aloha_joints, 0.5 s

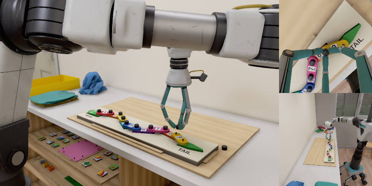R joints 73 72 -76 109 -98 88 46, 443 -325 75, 0 0 -100, -99 17 0, 14, tips 0 -13 199, 13 7 199, -10 6 199. Torso joints 340. Base. Camera -327 -532 409, 88 40 -26, 41 -91 -2
[1.275, 1.259, -1.323, 1.911, -1.704, 1.531, 0.809, 0.08, 0.000, -0.013, 0.199, 0.013, 0.007, 0.199, -0.010, 0.006, 0.199, 0.340, 0.000, 0.000, 0.000]

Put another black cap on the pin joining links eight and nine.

[1.266, 1.252, -1.326, 1.920, -1.707, 1.524, 0.826, 0.00, 0.000, -0.011, 0.198, 0.008, 0.005, 0.198, -0.005, 0.003, 0.197, 0.340, 0.000, 0.000, 0.000]
